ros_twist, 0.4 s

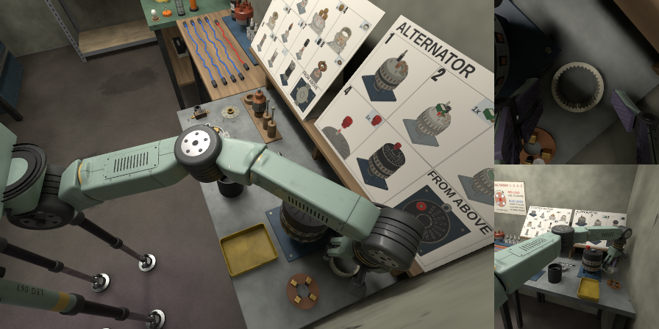R 820 -329 54, 9 10 -99, 70 -72 -1, 81. Base. Camera 562 -398 679, 17 54 -82, 93 -35 -4

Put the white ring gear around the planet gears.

twist: {linear: {x: 0.004, y: 0.000, z: -0.018}, angular: {x: 0.00, y: 0.00, z: 0.04}}
gripper: {position: 0.081}
cmd_vel: {linear: {x: 0.000, y: 0.000}, angular: {z: 0.000}}
